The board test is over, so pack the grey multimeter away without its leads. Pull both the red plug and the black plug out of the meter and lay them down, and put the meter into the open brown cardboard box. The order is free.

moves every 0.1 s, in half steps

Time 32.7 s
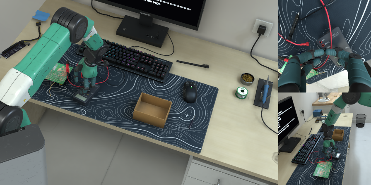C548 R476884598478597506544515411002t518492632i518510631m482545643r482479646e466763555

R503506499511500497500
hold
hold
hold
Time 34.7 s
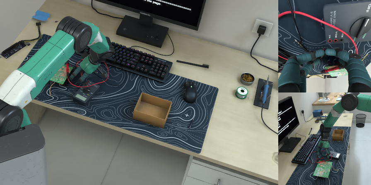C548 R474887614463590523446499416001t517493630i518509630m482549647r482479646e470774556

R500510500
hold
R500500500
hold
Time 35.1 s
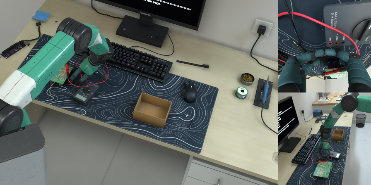C548 R474888614464590523446499416000t517492631i518509630m482549647r482478646e470775556

hold
hold
Rt500497501i500494497m500494499r500488497
Rt501468510i500500501m500488491r500490484
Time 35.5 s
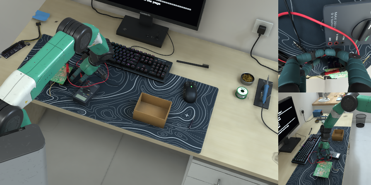C548 R474888614464590523446500416000t517492631i518508630m482548646r482477646e470775556

Rm500488490
Rm500487486r500499489
Rm500489491r500506497
Ri500501500m500489494r500513499
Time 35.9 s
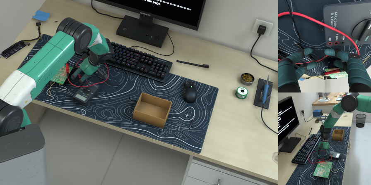C548 R474888614464590523446500416031t518460641i518508631m482531633r482472631e470775556

Rm500491498
Rm500492500r500506500
Rm500495500r500503500
Rm500495500r500501500
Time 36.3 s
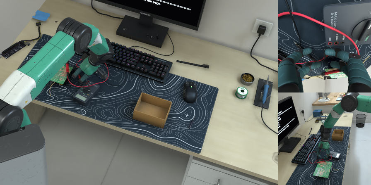C548 R474888614464590523446500416032t518460641i518508631m482521631r482482631e470775556

Rt500509496i500504498m500495498r500506498
Rt500520486i500494492m500485492r500516491
Rt500515490i500508500m500498500r500499500
Rt500509494i500508503m500502502
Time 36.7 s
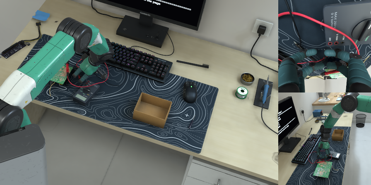C548 R474888614464590523446500416015t518477631i518507626m482511627r482492626e470775556

R500498500t500505500
R500490500t500503499i500502500m500500501r500499500
R500476496500498500500t500504500i500502501m500501501r500499501
R500454484499488497500i500501500m500501500
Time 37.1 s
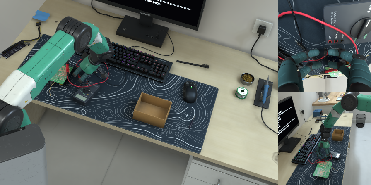C548 R474886613464590523447500415019t518481630i518516630m482516630r482484630e470773556

R500440472497476494500
R499448465495458488500
R498466464495442485500
R498482464494432483500
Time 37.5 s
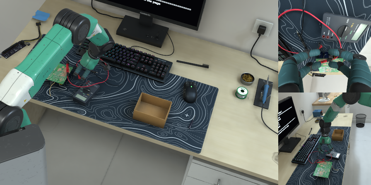C548 R474876606466593511472501404018t518483631i518517630m482517630r482483631e468763554

R499488465497432482500
R498494464499432481500
R497496466501434482500
R495498465504432481500
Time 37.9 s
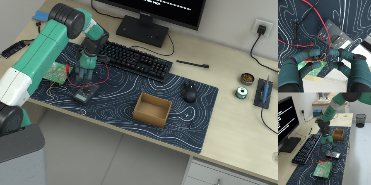C548 R474874599477597496521501402018t518483631i518517630m482517630r482483631e463758555

R496500463506432482500
R497502461507432483500
R498504460511432485500
R496508454512434486500
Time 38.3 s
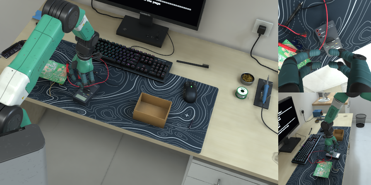C548 R474874590492599494565501424018t518483631i518517630m482517630r482483631e459751554

R497508450511436488500
R497508457509454492500
R499508469505476496500
R502504485501492498500
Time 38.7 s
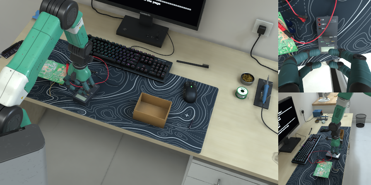C548 R473876582499600500587501451018t518483631i518517630m482517630r482483631e459746552

R500502496500498500500
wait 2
R500500500
Rt500498502i500503502m500502502r500497502
Rt500487511i500514511m500514511r500486511
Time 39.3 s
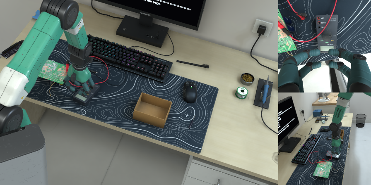C548 R473876581499600500588501452019t518482631i518517631m482518631r482483631e459746551

Rt500466518i500535518m500534518r500465518
Rt500454514i500544515m500544515r500456514
Rt500461505i500539506m500539506r500461505
Rt500475498i500527498m500527498r500473498
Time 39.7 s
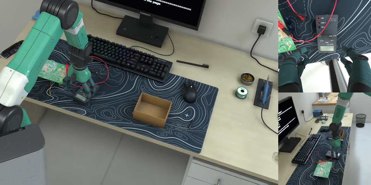C548 R473876581499600500588501452107t518437649i518560649m482560649r482440649e459746551

hold
hold
hold
Rm500501500
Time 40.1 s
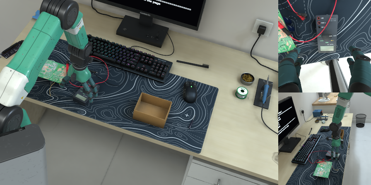C548 R473876581499600500588501452126t518426647i518574646m482574646r482426647e459746551

Rt500505500i500493500m500493500r500506500
R500504500t500513500i500487500m500487500r500512500
R500510500i500488500m500488500r500512500
R500520500t500509500i500488500m500489500r500511500
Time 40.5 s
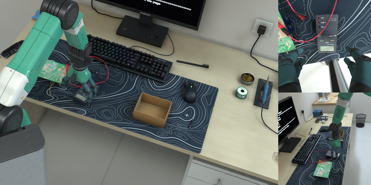C548 R473877581499600500588501452109t518437647i518562647m482562647r482437647e459747552

R502528501t500506500i500495500m500495500r500504500
R502532501t500505500i500495500m500495500r500504500
R502532501t500497501i500494501m500494501r500506501
R505530507t500508501i500477500m500477500r500524500
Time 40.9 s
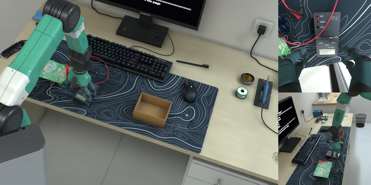C548 R474883581499600500588501452097t518443647i518555647m482556647r482443647e460752554

R507526511t500502500i500500499m500499500r500501500
R507516511t500512500i500488500m500487500r500513500
R506508510t500498499i500512499m500512499r500489499
Ri500508500m500509499
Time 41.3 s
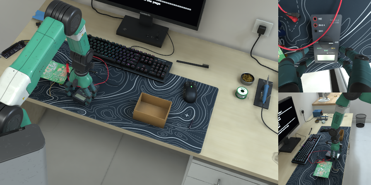C548 R475887584499600500587501452080t518450648i518546647m482545647r482455648e461756555

R501500503
hold
Rm500501500
hold
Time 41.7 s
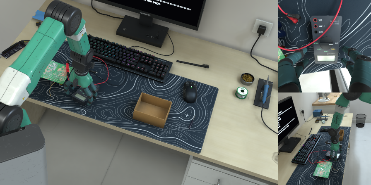C548 R475887584499600500587501452094t518445647i518555647m482555647r482445647e461756555

hold
hold
Rt500501501i500499500m500499500r500500501
Rt500522505i500491504m500496503r500504503
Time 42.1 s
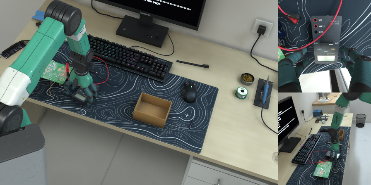C548 R475887584499600500588501452094t518445647i518555647m482555647r482445647e461756555

Rt500545506i500476508m500475508r500525508
Rt500566498i500462508m500461509r500540508
Rt500574480i500466505m500458505r500541505
Rt500568477i500464502m500467502r500525502
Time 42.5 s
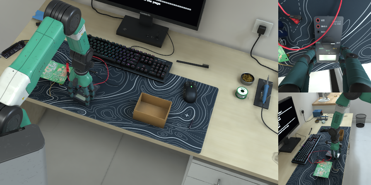C548 R475886584500600500588501452060t519472658i518549656m482547656r482470657e461755555

Rt500569472i500461500m500461499
Rt500573467i500457499m500458499r500516499
Rt499577462i500451498m500451497r500517498
R506510494t498581457i500445496r500519498
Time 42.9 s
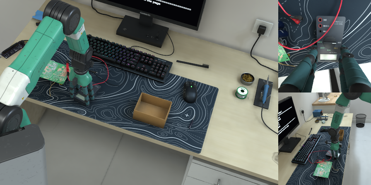C548 R475886584500600500588500452061t520474658i518551656m482549656r482472658e460755555

R512508486i500441495m500444494r500522497
R522504478t498583455i500437493m500440492
R532500465t497584456i500435490m500438490r500527496
R538498458t497587453i500432488m500435488r500530496
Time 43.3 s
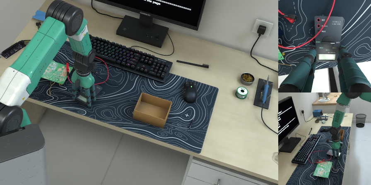C548 R479886581500600500588500452061t520470658i518547657m482545657r482468658e463754553

R542494455t497588453i500430485m500433486r500534495
R540488459t497589452i500428484m500431484r500536494
R538480462t497590451i500428483m500430483r500541492
R534472464t497591449i500428482m500430482r500543491
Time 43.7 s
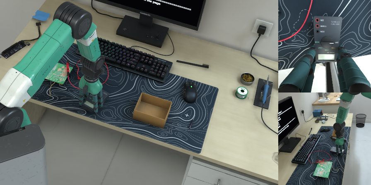C548 R487883572499600500587501452061t519467658i518544657m482542657r482466658e470751547

R530462469t497592450i500428481m500430481r500547490
R523458476t497594447i500428480m500430480r500551488
R513462485t497594448r500553486
R507472492t497594447r500556485
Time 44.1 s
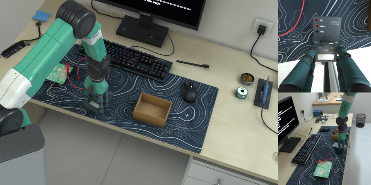C548 R492876567499600500587501452060t519466658i518543657m482541657r482465658e473744542

R503486499t497594446r500558483
Rt497595445r500560482
R500500500t497594446
Rt497595443
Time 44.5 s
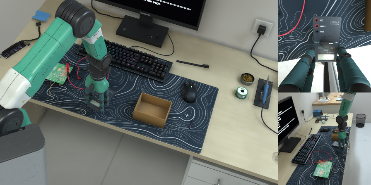C548 R492874567499600500587501452060t518467658i518543657m482541657r482466658e472743541

hold
R504490500t498595444
R511478502t498595443
R535468504500514500500
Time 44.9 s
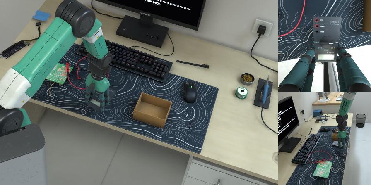C548 R493872567499600500588501452060t518467658i518543657m482541657r482466658e472742540

R560464507500532500500t497595444
R571470509500548500500
R564480509501556498500
R556490507499560497500t498594445
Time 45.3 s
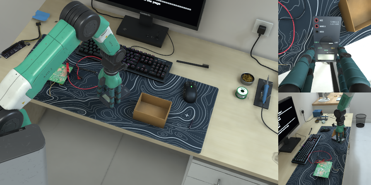C548 R506866568499600500569501427060t518467658i518543657m482541657r482466658e477742536

R554492506498560499500t498595444
R552494507498560499500
R552494507500562500500t497594445
R552496507500562500500t497595444
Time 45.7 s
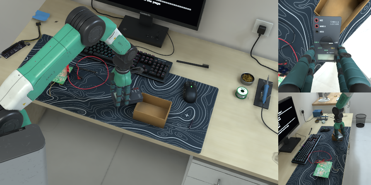C548 R517865570499600499531499405060t518467658i518543657m482541657r482466658e481746535

R554498506498560499500
R559500509498560499500t498594445
R567500509498560499500t498595444
R580504509499548497500t498594445
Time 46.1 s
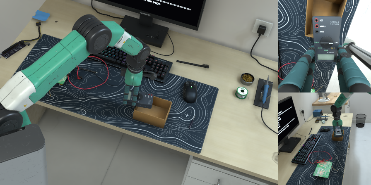C548 R530864571498600498487498401060t518467658i518543657m482541657r482466658e487753534

R591508511501528498500t497594446
R577510510500514500500t497594445
R552512507
R526508503t498594446
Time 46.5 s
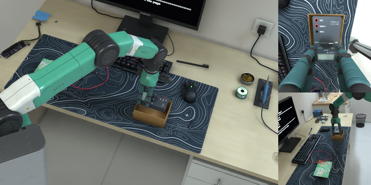C548 R545867573498600498473498404060t518467658i518543657m482541657r482466658e494768533

R511504502t498594445
hold
Rt497594446
Rt497594445
R500500500t497594446
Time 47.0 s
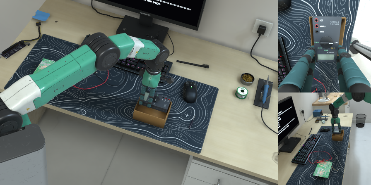C548 R547867573498600498473498404060t518467658i518543657m482541657r482466658e495770533

R500506500t498594447
R498514499t498594446
R497526501
R497538501t498594447
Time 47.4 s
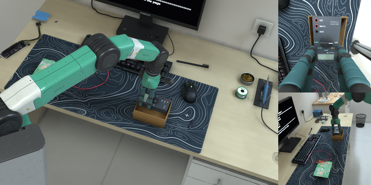C548 R546870573499600498473498404060t518466658i518543657m482541657r482465658e495772533

R500544500t498594446
R500542500
R500540500t498594447
R500536500t498594446
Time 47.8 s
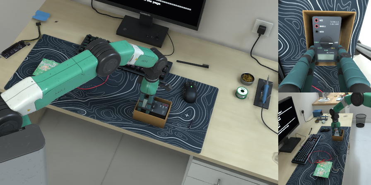C548 R546879573498600498473498404060t518466658i518543657m482541657r482466658e496779534

R500528500
R500518500t498594447
R500510500t498594446
R500506500
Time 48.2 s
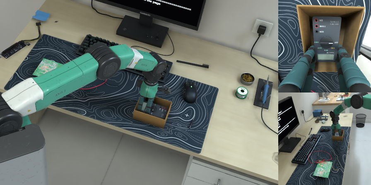C548 R546884573498600498473498404060t518466658i518543657m482541657r482466658e496782534

R500504500t497594447
R500502500t498594446
hold
Rt498594447
Rt498594446
hold
Rt498590453i500439487m500440487r500549489
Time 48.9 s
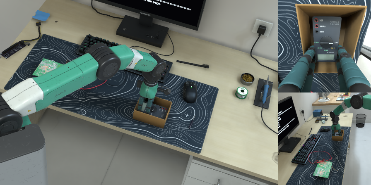C548 R546885574499600498473498404060t518466658i518543657m482541657r482466658e496783534

Rt499560483i500496500m500498500r500501500
Rt500520499i500501500m500501500
Rt500498500i500501500m500501500r500499500
R500500500i500496501m500498500
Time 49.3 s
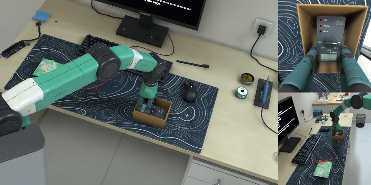C548 R546885573499600498473498404066t519470658i518552656m482550656r482467658e496783534

Ri500499500m500501500
Rt499500500m500505499r500498500
Ri500499500
hold
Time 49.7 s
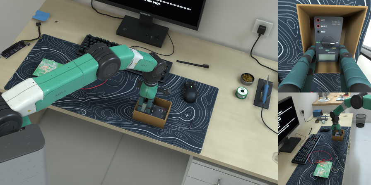C548 R546885573499600498473498404066t518467658i518550656m482553656r482465658e496783534

hold
R500492500i500501500
R500480500
R500462500m500499500
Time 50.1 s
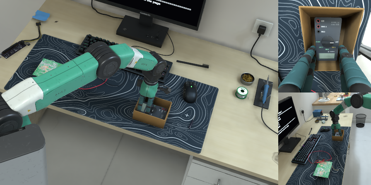C548 R546882573499600498473498404066t518467658i518550656m482553655r482465658e496781534

R500446500
R498432496
R494426494m500501500
R496450495
